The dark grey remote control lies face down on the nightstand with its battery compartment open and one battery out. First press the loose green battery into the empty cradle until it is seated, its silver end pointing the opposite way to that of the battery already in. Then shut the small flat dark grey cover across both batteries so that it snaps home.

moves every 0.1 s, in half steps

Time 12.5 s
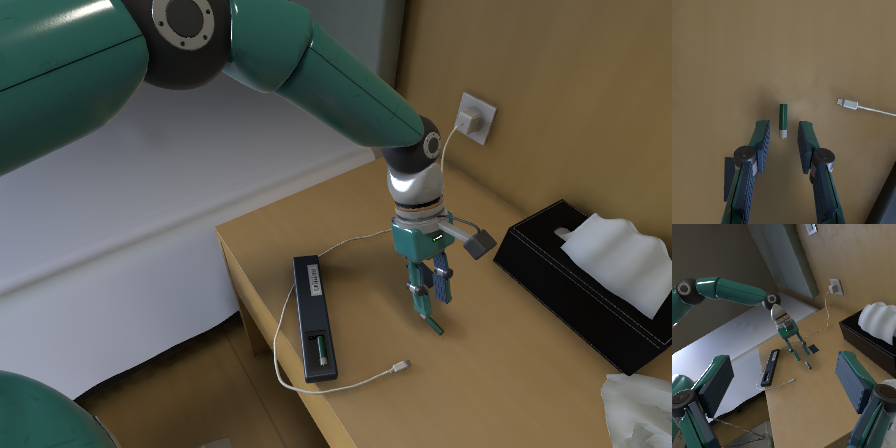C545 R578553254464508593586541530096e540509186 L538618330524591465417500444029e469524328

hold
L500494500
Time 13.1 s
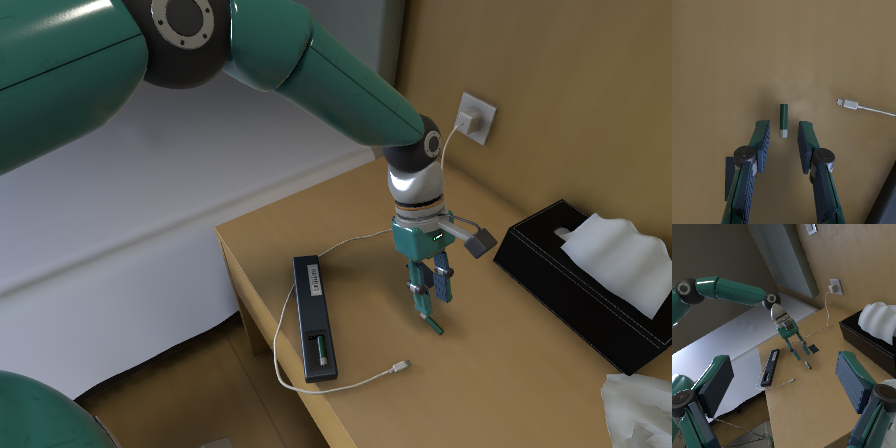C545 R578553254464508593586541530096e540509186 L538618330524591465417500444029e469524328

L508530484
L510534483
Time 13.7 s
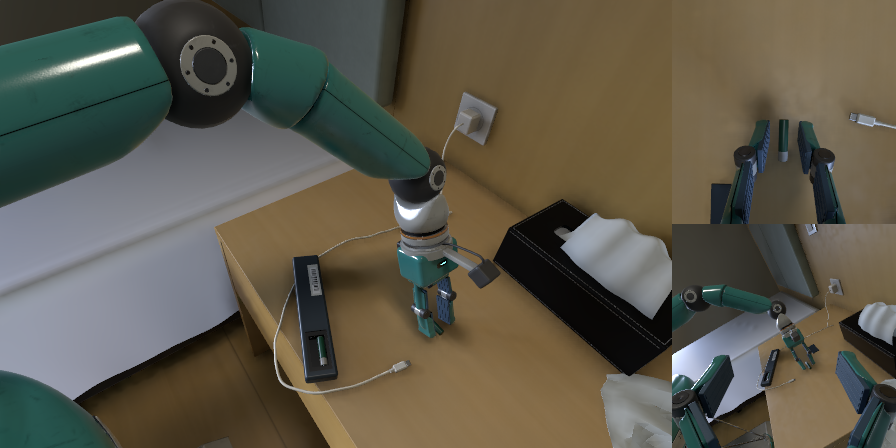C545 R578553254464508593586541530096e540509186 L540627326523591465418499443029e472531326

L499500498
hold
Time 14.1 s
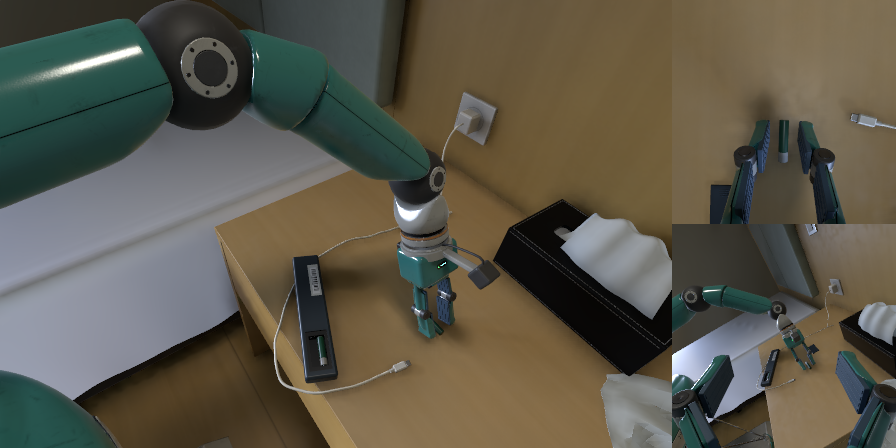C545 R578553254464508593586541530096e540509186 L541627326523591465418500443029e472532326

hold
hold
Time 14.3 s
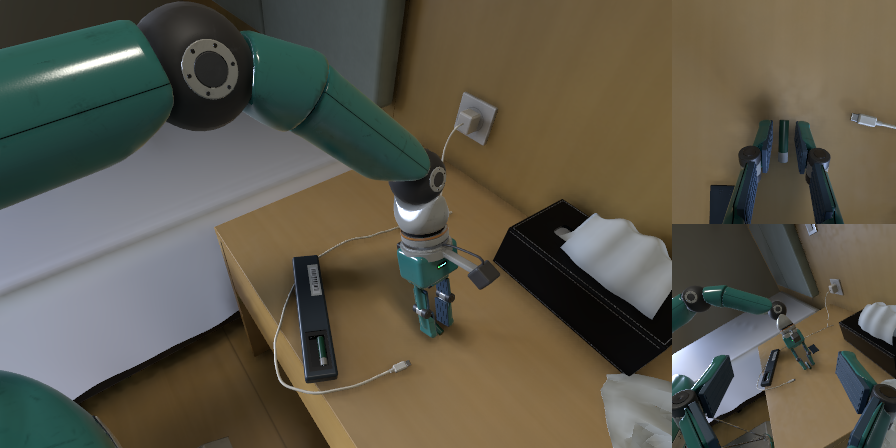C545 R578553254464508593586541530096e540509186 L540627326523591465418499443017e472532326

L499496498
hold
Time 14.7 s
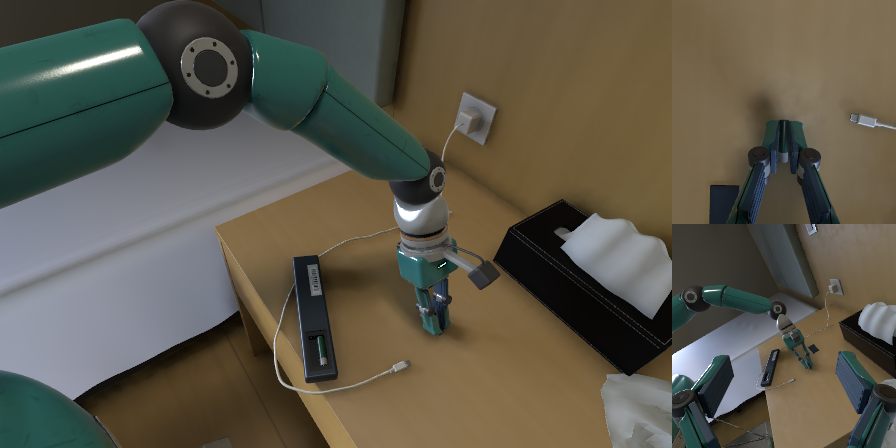C545 R578553254464508593586541530096e540509186 L540627326523591466418500443009e472532326

L500496500502500499497
hold
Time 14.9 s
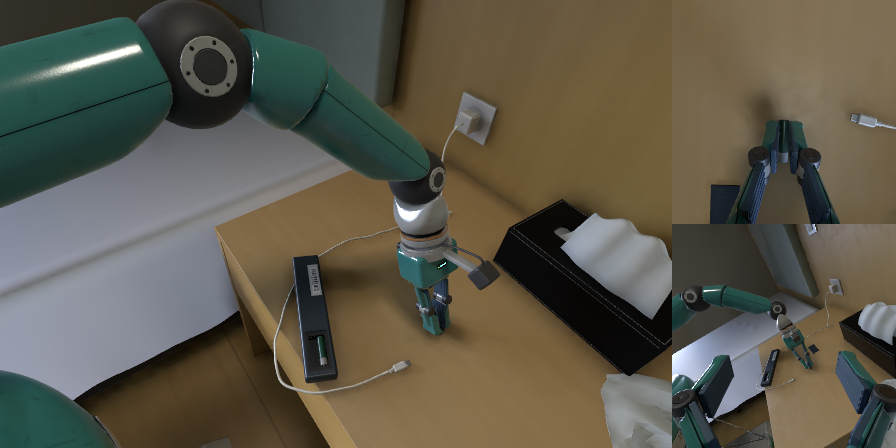C545 R578553254464508593586541530096e540509186 L541627326524591466418500443009e472531326

L497496500500500500500
L497498500
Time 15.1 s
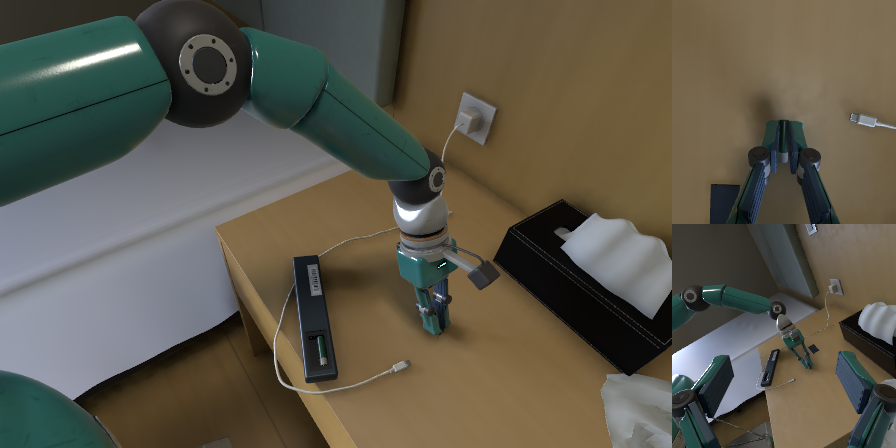C545 R578553254464508593586541530096e540509186 L540627326523591466418500443009e472531326

hold
hold
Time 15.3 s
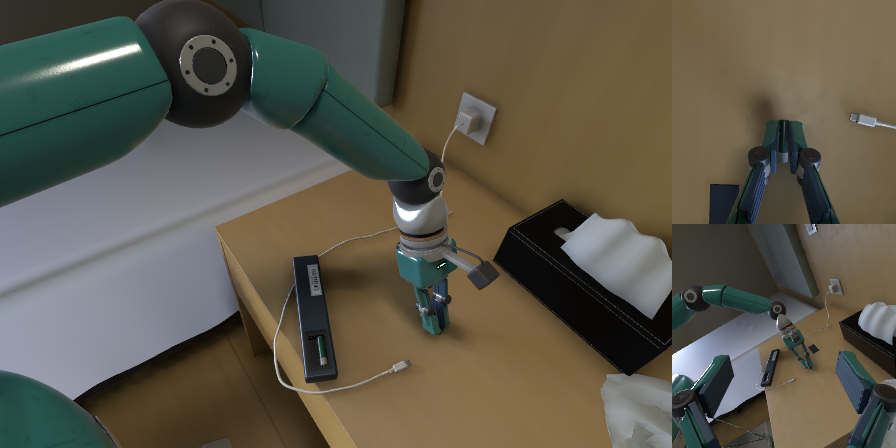C545 R578553254464508593586541530096e540509186 L540627326523591466418500443009e472531326

hold
L499478498500502500500
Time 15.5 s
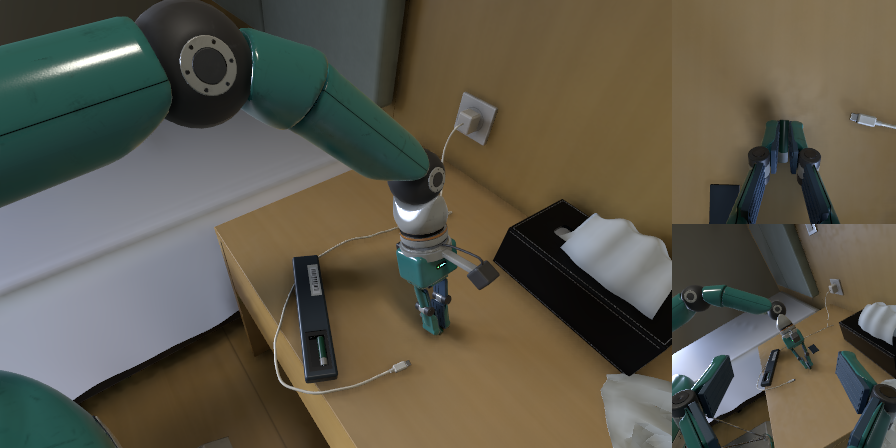C545 R578553254464508593586541530096e540509186 L540627326523591466418500443009e472531326

L493458498500504500500
L478440494500510500500
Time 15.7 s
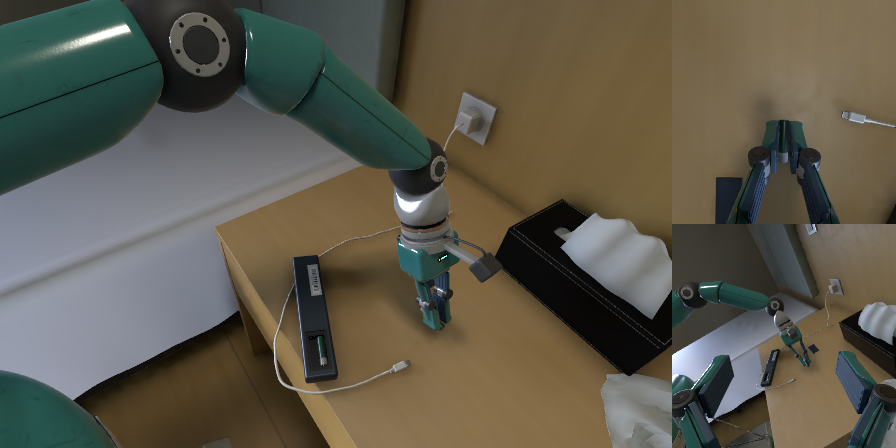C545 R578553254464508593586541530096e540509186 L539622326523591465416500445009e471528326

L460436487501518502500
L437448480500522503500
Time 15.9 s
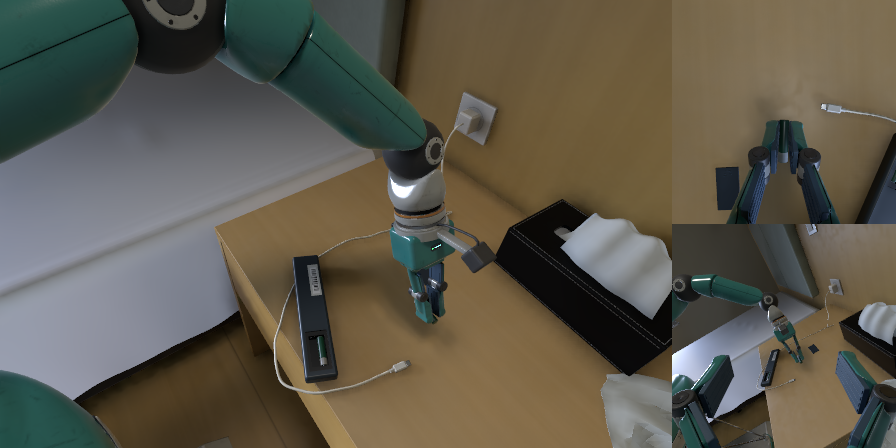C545 R578553254464508593586541530096e540509186 L534615324520591464413500451009e469520326

L418468474500524503500
L407484473500524503500
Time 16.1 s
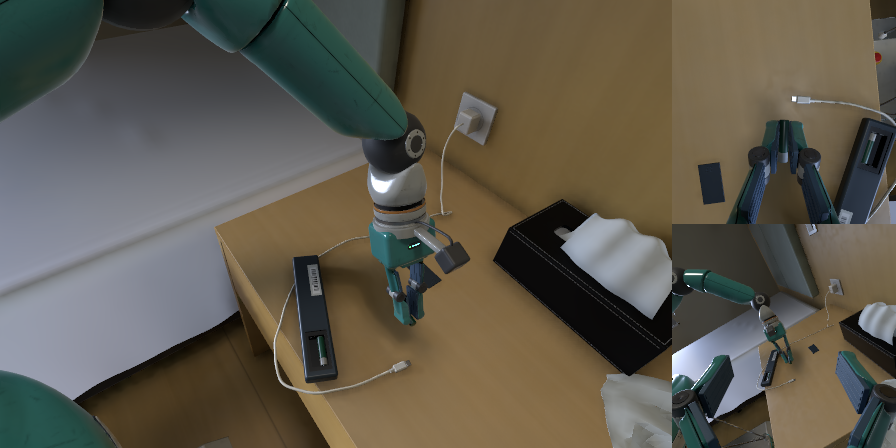C545 R578553254464508593586541530096e540509186 L525613321516591463409499459009e465513328

L405494471500524503500
L405500471498524501500
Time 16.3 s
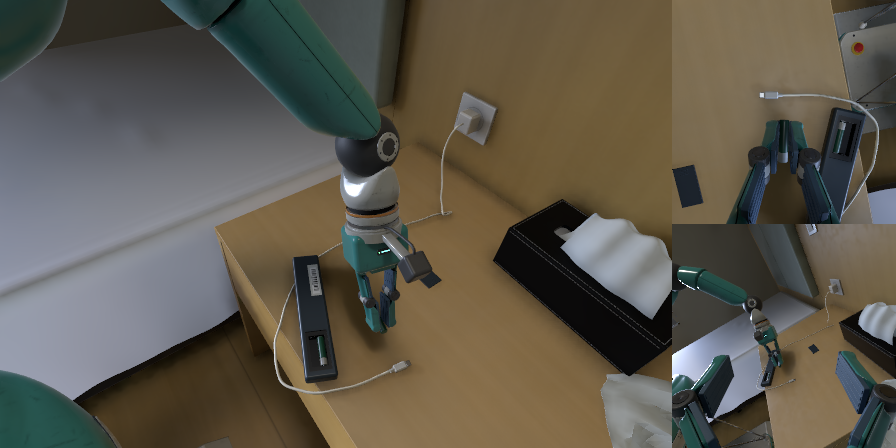C545 R578553254464508593586541530096e540509186 L515613318512592461405498468009e461507329

L408502474498524501500
L416510476500522503500
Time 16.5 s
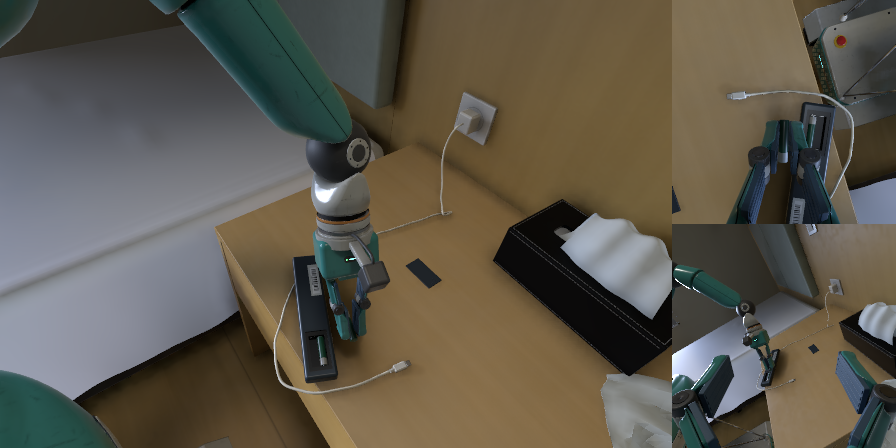C545 R577553254464508593586541530096e540509186 L505613316508591460403498476009e457504330

L426520478500518503500
L448526484500514503500
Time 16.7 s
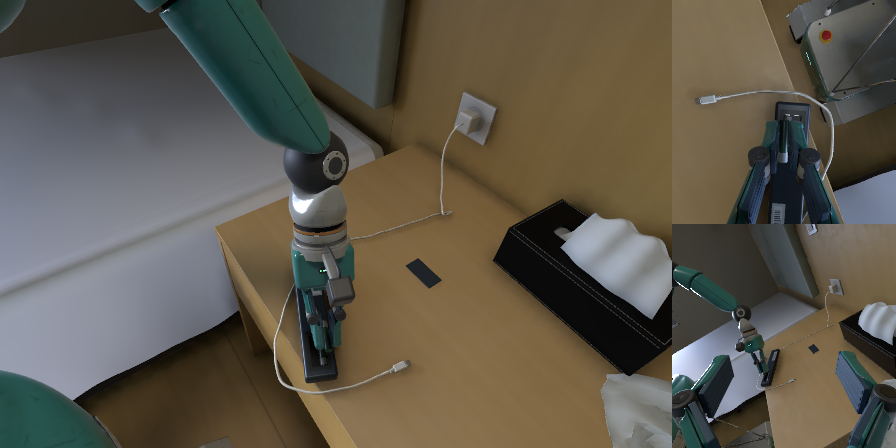C545 R578553254464508593586541530096e540509186 L497616313505591460402498482009e455503332

L467524490
L484514495
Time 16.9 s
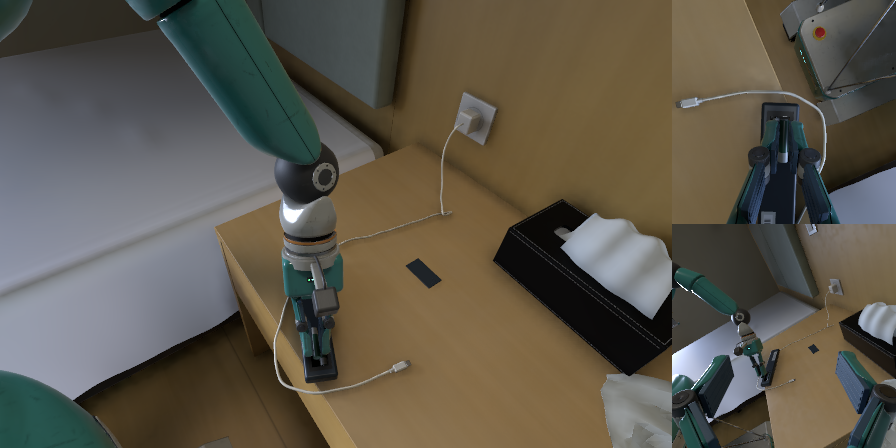C545 R578553254464508593586541530096e540509186 L495619313504591460401497484009e455504333

L494502499500502500500
hold
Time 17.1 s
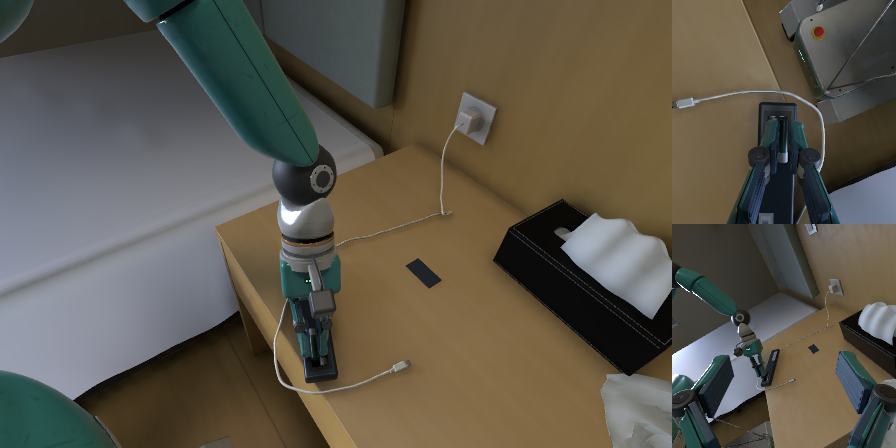C545 R577553254464508593586541530096e540509186 L495619313504591460401497485009e454504333

hold
L502504499
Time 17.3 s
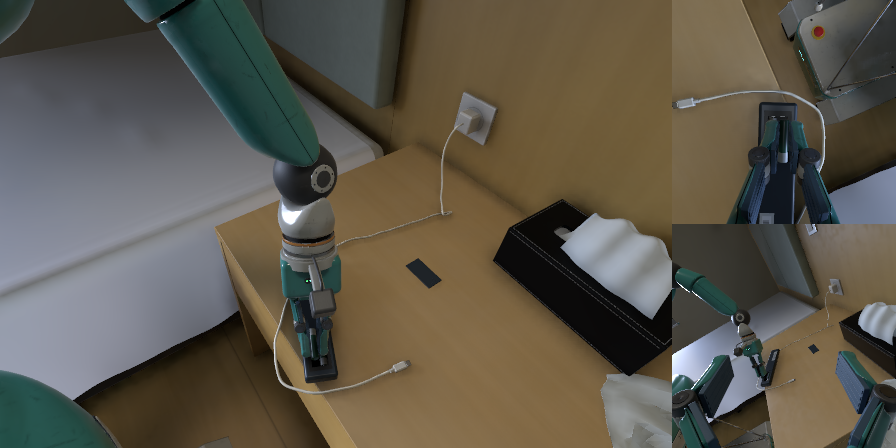C545 R578553254464508593586541530096e540509186 L495619313504591460401497485009e454504333

L502510499500500503500
L502512499
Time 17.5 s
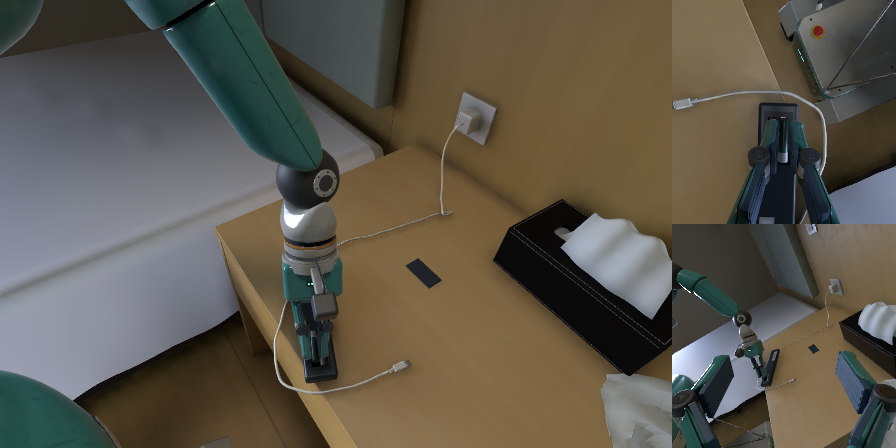C545 R578553254464508593586541530096e540509186 L495621313502591459401496485009e455506333

L500508500498498501500
L500506500
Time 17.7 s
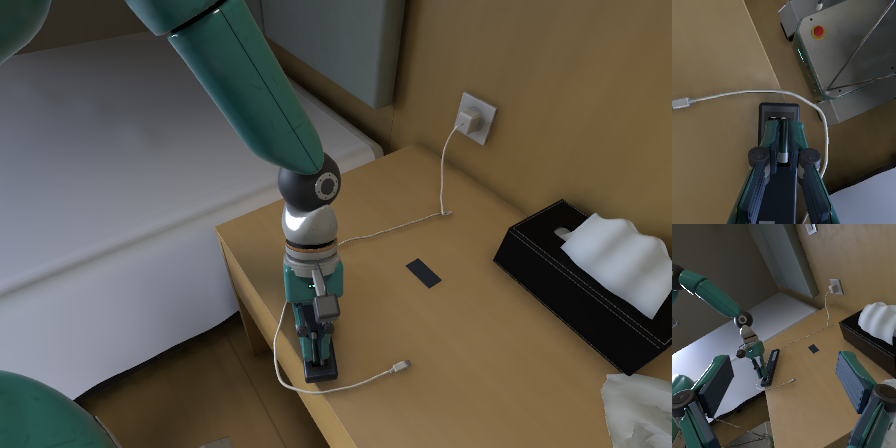C545 R578553254464508593586541530096e540509186 L495622313503591459401496484009e456507333

L499504498500500500511
L499502498
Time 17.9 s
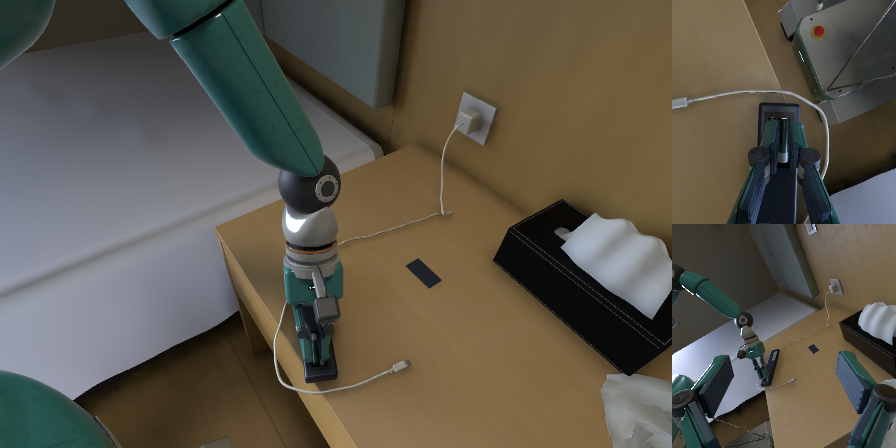C545 R578553254464508593586541530096e540509186 L495623312502591459401495484010e456508333

hold
hold
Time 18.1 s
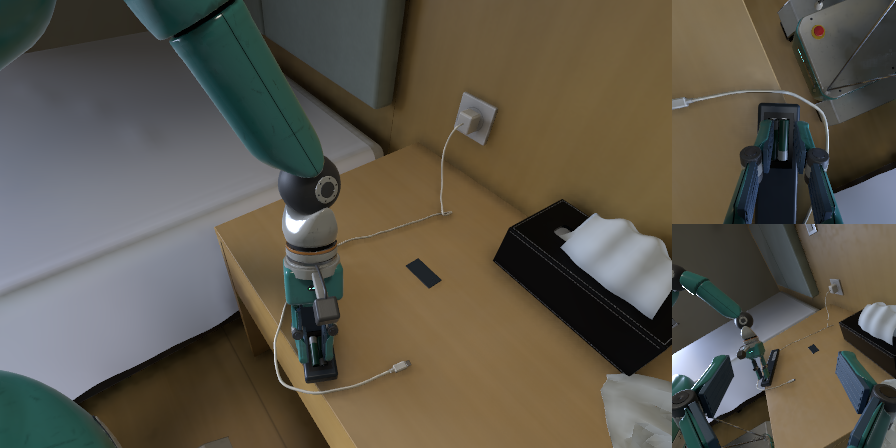C545 R578553254464508593586541530096e540509186 L495623312502591459401496484020e456508333

hold
hold
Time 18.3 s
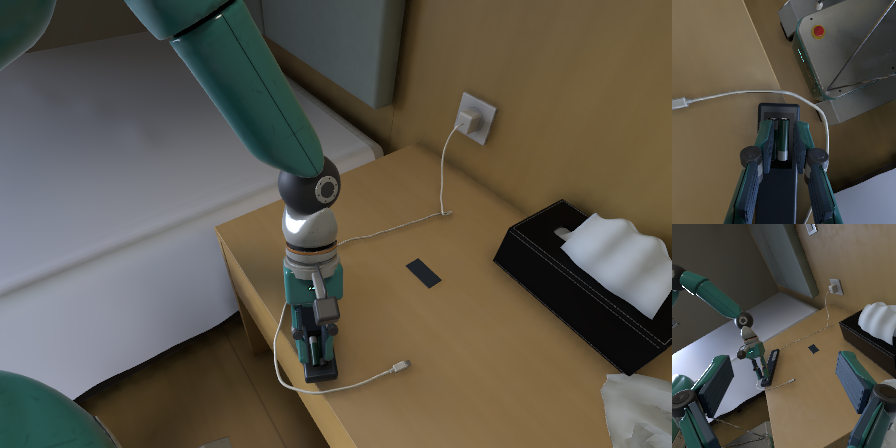C545 R578553254464508593586541530096e540509186 L495623312502591459401496484020e456508333

L497490500
L494484499
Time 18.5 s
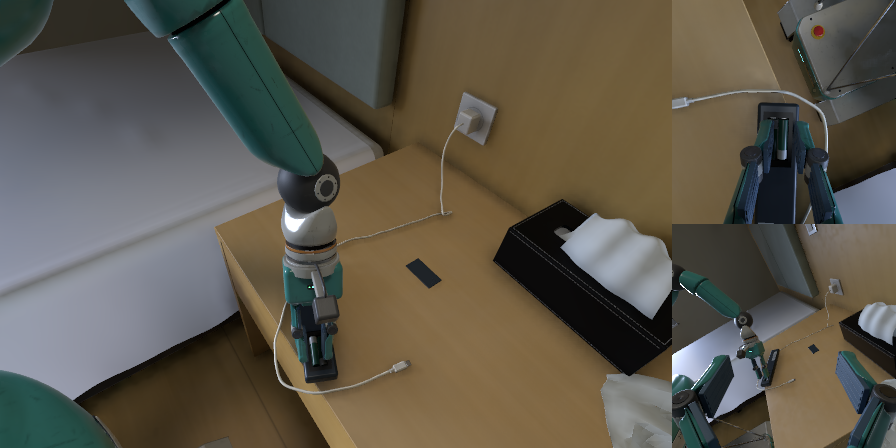C545 R578553254464508593586541530096e540509186 L495622313503591459401496484020e456507333

L488488497
L479496496
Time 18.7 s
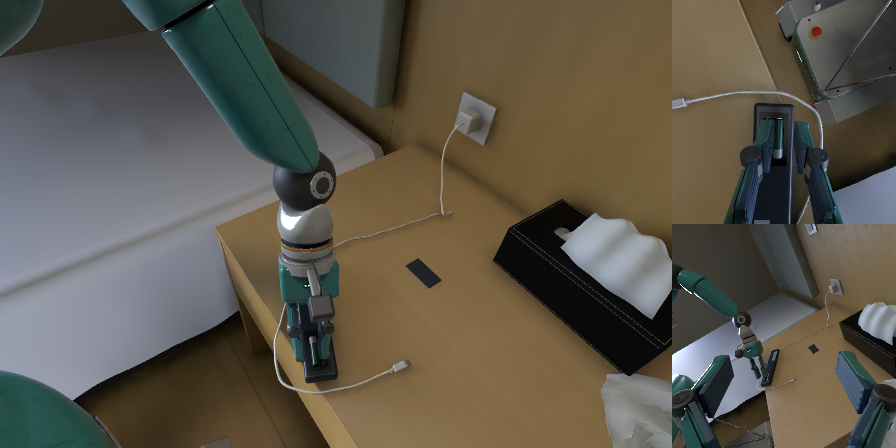C545 R578553254464508593586541530096e540509186 L493621312502591459401496484020e455506333

L483506498
L494512499
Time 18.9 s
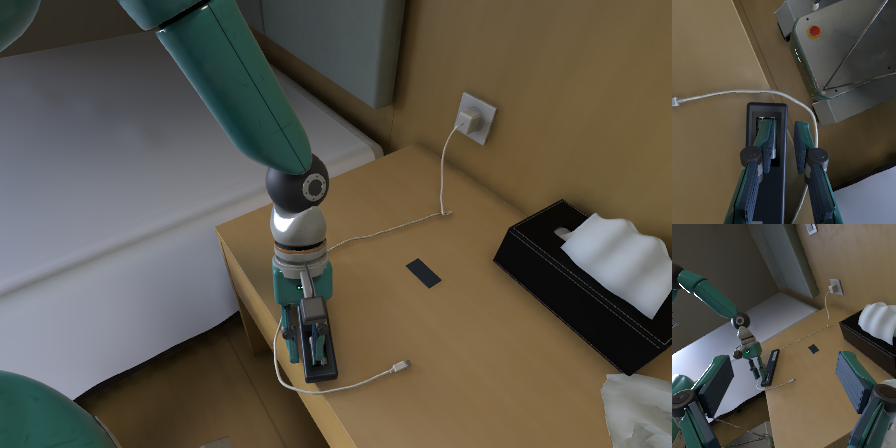C545 R577553254464508593586541530096e540509186 L492622312503591459401496484020e454506334

L499516498
L500516500
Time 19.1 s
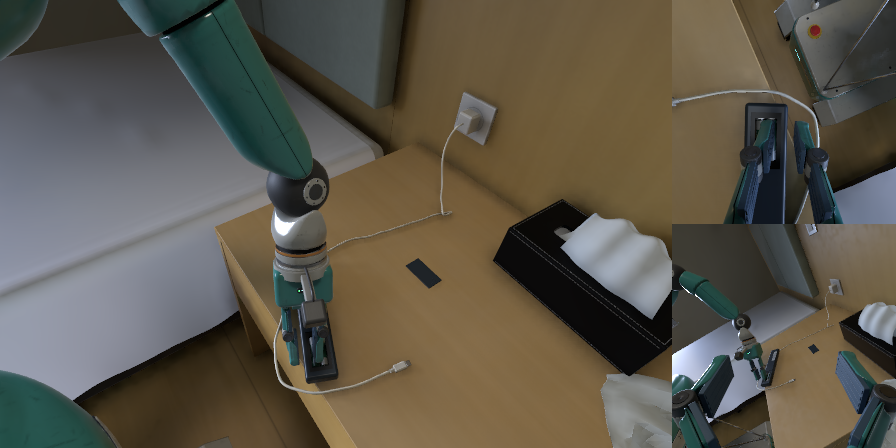C545 R577553254464508593586541530096e540509186 L492623312503591459401496484020e455507334

L498518501
L497518500
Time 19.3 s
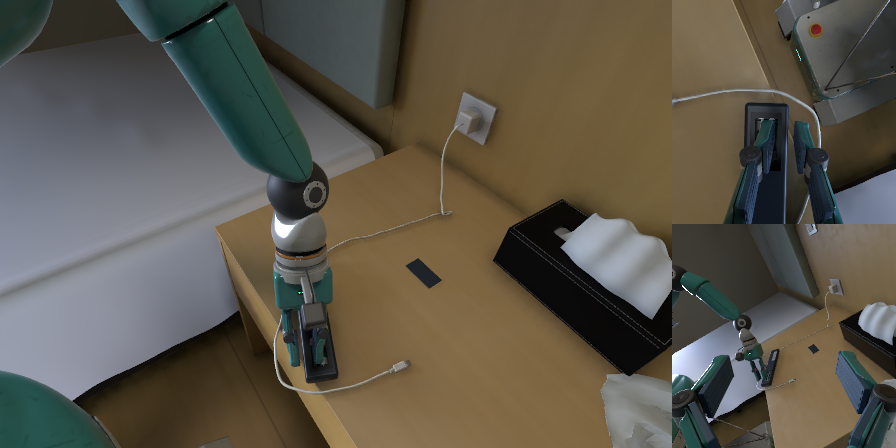C545 R577553254464508593586541530096e540509186 L492624312503591459401496484020e455508335

L497514500
hold
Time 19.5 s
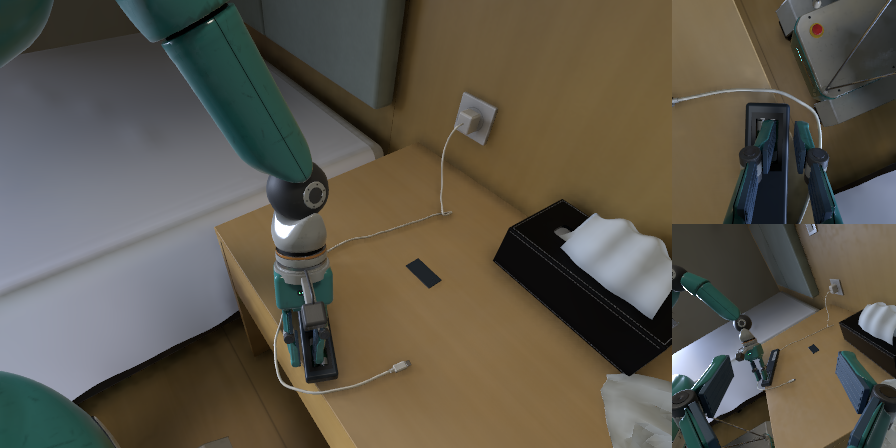C545 R577553254464507593586541530096e540509186 L492624312504591459401497484020e455508335

hold
L504486505502498499500
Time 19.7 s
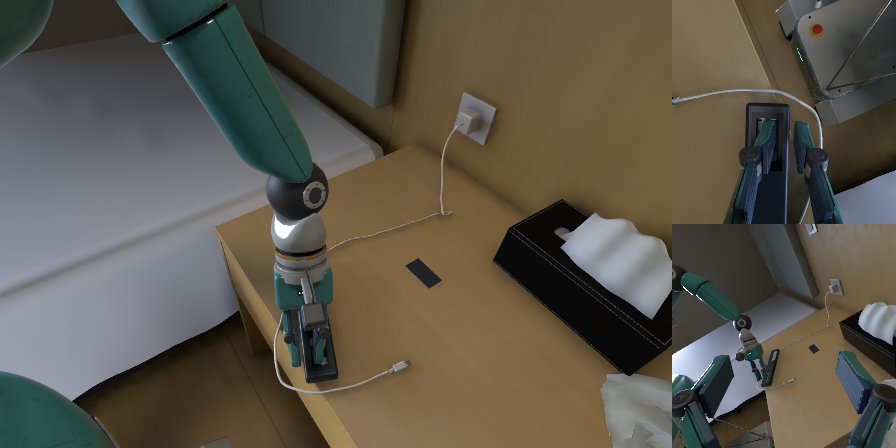C545 R577553254464508593586541530096e540509186 L492624312504591459401497484020e455508335

L511464512504494495500
L521460514501480492500
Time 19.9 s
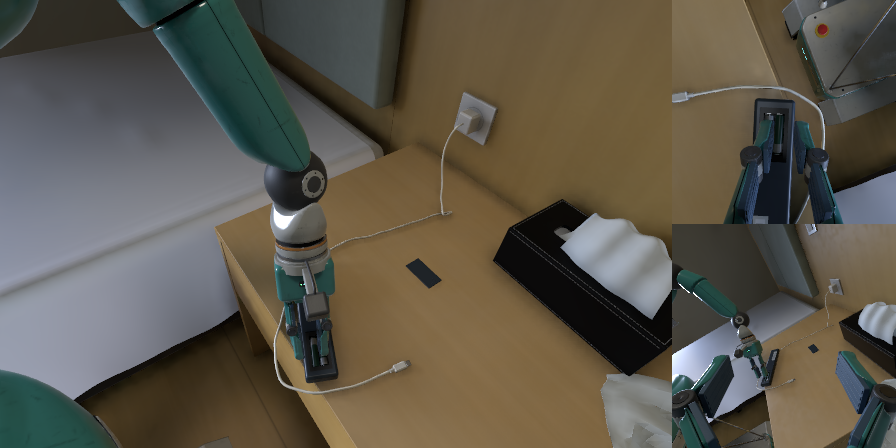C545 R578553254464508593586541530096e540509186 L494620314508592461402500480020e453505334

L525470516496466491500
L530482523493454490500
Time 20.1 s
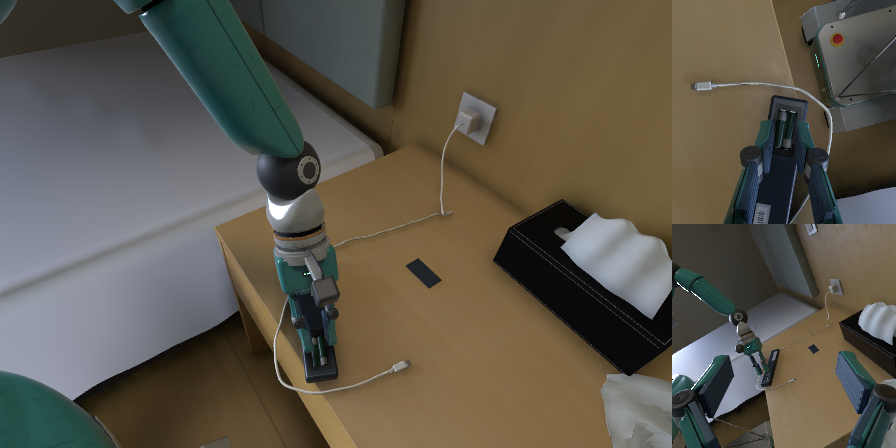C545 R577553254464508593586541530096e540509186 L497618316517590460406503466020e451503335

L535488526493446490540
L539490531493442490540
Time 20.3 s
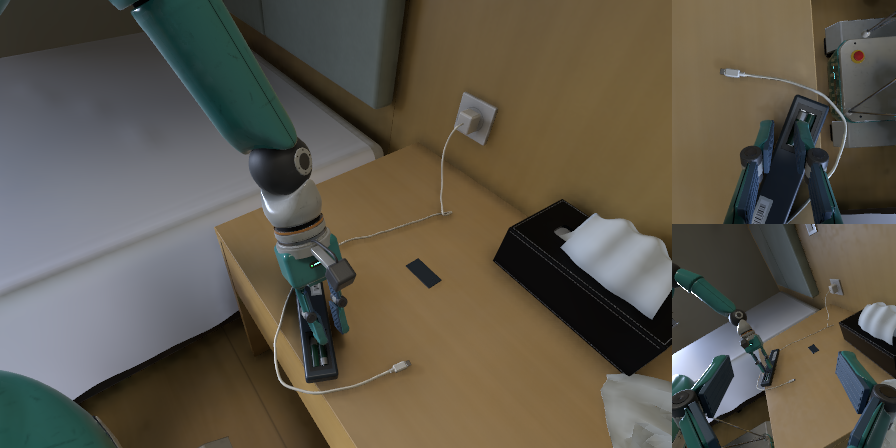C545 R578553254464508593586541530096e540509186 L501617319528588463415504447020e449503336

L541494534494440492540
L543498537496438495540
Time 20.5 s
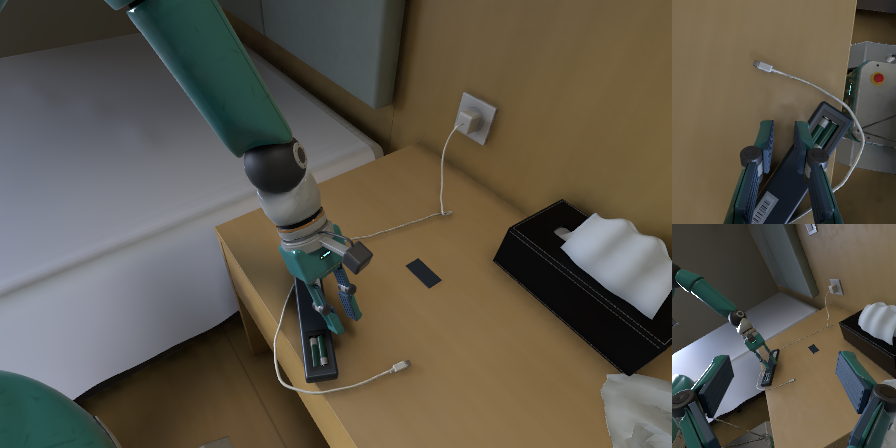C545 R578553254464508593586541530096e540509186 L506617323538587468429505429020e448503337

L547498539499438498540
L551496541501438502540
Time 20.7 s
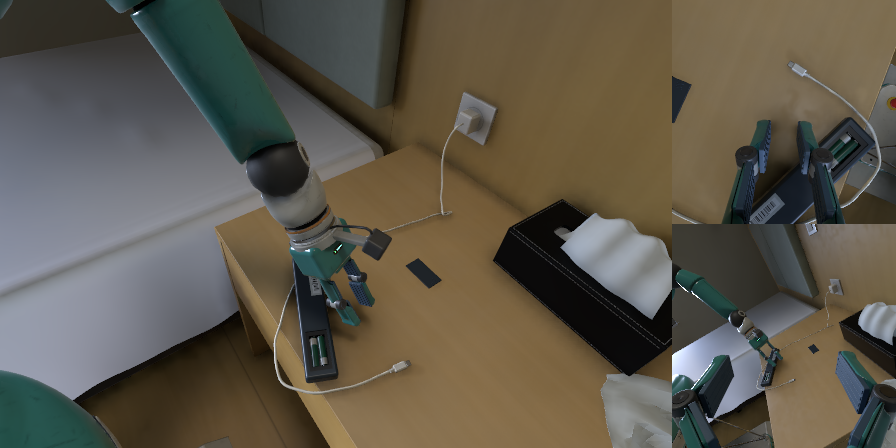C545 R577553254464508593586541530096e540509186 L511617327544587477447505415032e449504336

L551496541504438505540
L551496544504438505532
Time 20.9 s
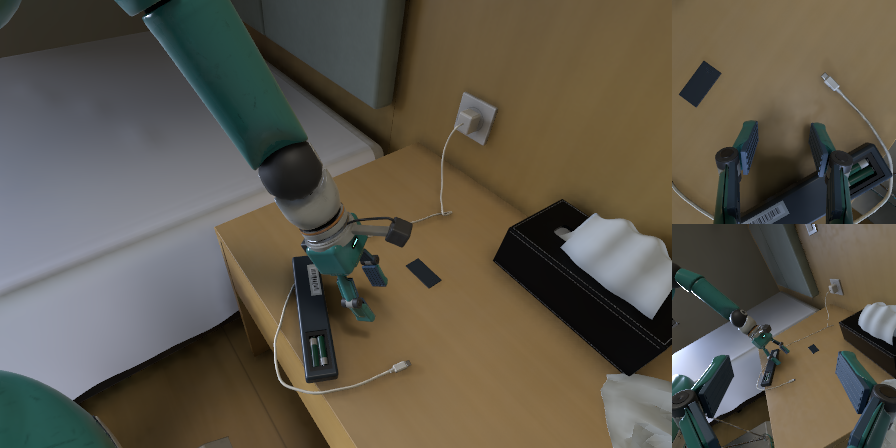C545 R578553254464508593586541530096e540509186 L516617331546588489468505405059e452504335

L551496544501438504500
L551496544501438502500
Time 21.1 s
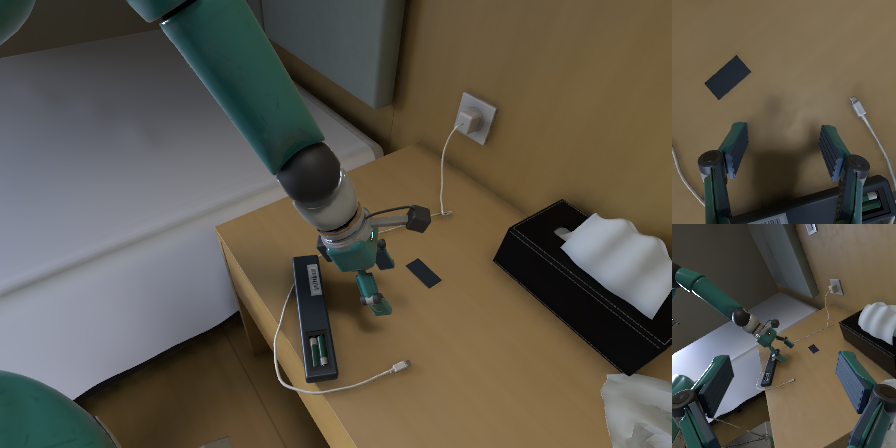C545 R577553254464508593586541530096e540509186 L521617336546589499491504401070e455505333

L550496543501440502500
L550498543500442500500
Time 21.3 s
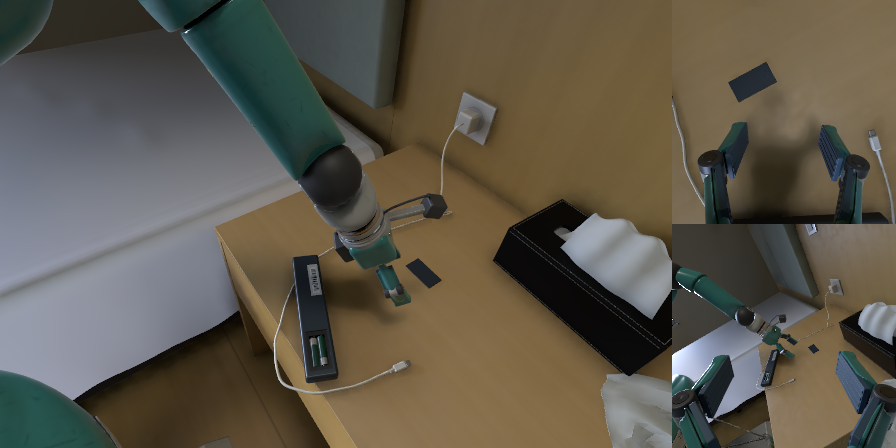C545 R578553254464508593586541530096e540509186 L527617340544589510513504401070e458506330

L549502541498442501500
L543504537497446502500
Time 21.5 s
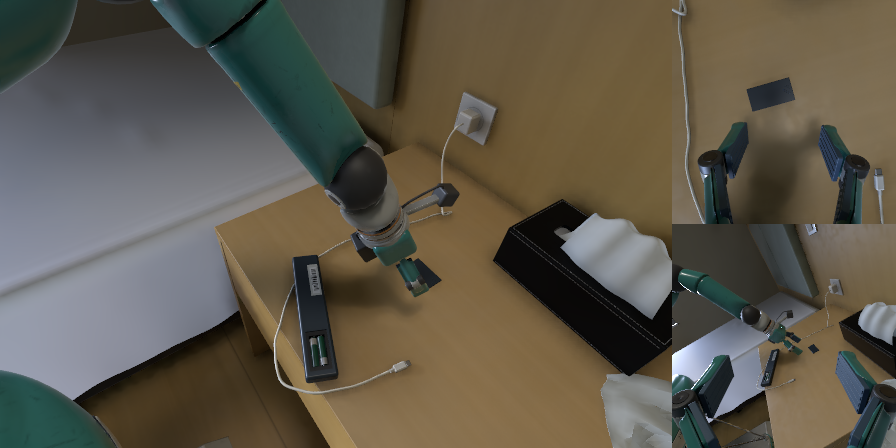C545 R578553254464508593586541530096e540509186 L532618345540590518534504406070e462509328

L536504531494452502500
L533504527494462499500
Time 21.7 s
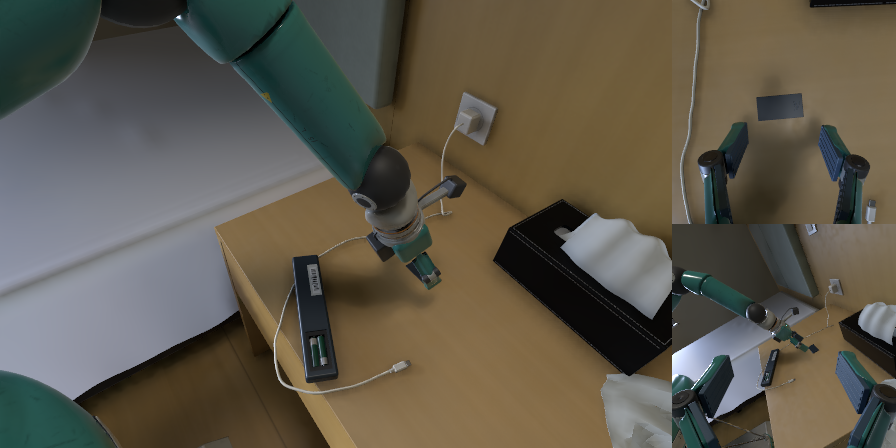C545 R578553254464508593586541530096e540509186 L535619348536591522549501413070e465512327

L529506525496474495500
L519504516499486496500
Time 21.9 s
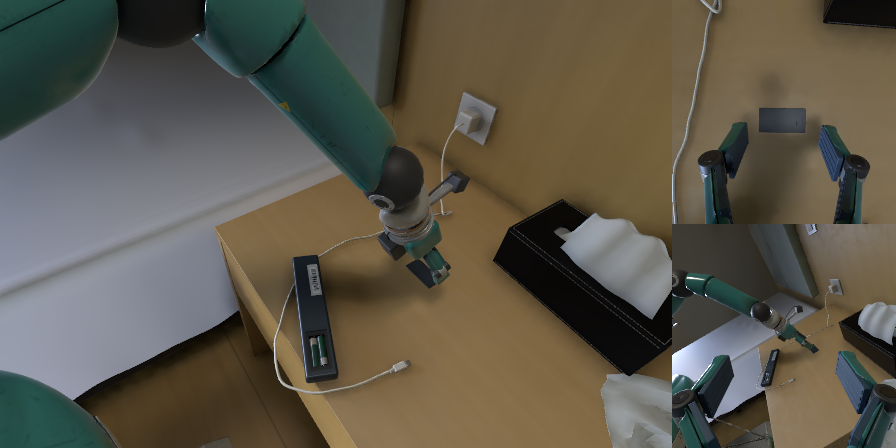C545 R578553254464508593586541530096e540509186 L538620350536590524556500417070e468515326

hold
hold
